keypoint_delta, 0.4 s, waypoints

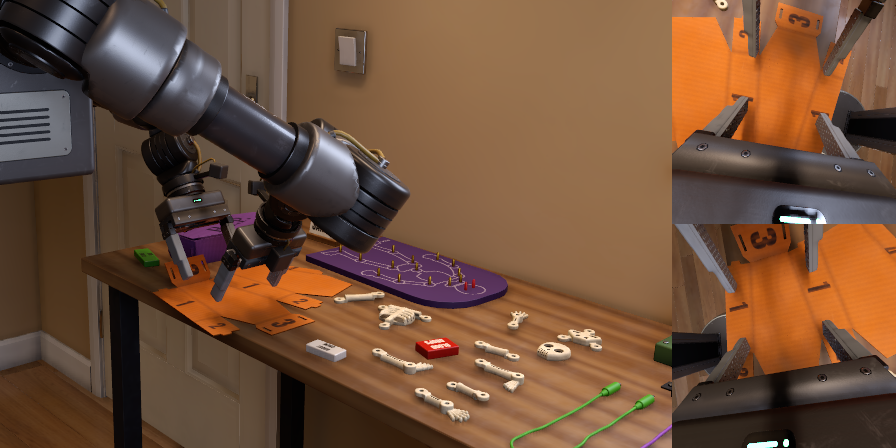R -125 491 1380, -36 85 38, 72 0 69, 102. L -187 481 1443, 39 82 -41, -72 0 -69, 95. Base. Camera 1328, 1 27 96, 100 -3 0

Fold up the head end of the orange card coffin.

R531492468581535416579535417 L537517462504498498502497499 B500500500
